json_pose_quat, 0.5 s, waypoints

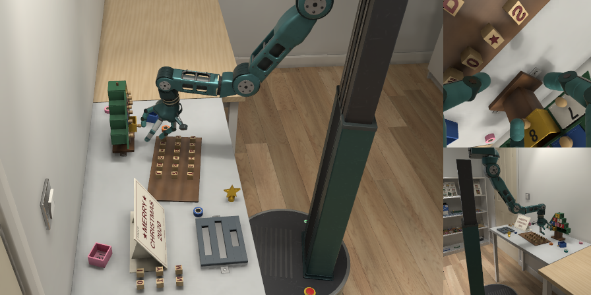R 578 15 91, 51 11 -85, 79 35 51, 69, tips 0 -43 152, 37 21 152, -37 22 152. Base. Camera 243 1410 1228, 4 -76 -64, -100 -9 4
{"arm": {"position": [0.578, 0.015, 0.091], "rotation": [0.186, 0.536, 0.800, 0.195], "gripper": 0.069, "thumb": [0.000, -0.043, 0.152], "index": [0.037, 0.021, 0.152], "middle": [-0.037, 0.022, 0.152]}, "base": [0.000, 0.000, 0.000]}

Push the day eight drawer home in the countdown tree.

{"arm": {"position": [0.605, 0.021, 0.094], "rotation": [0.186, 0.537, 0.800, 0.195], "gripper": 0.070, "index": [0.038, 0.021, 0.152], "middle": [-0.038, 0.021, 0.152]}}
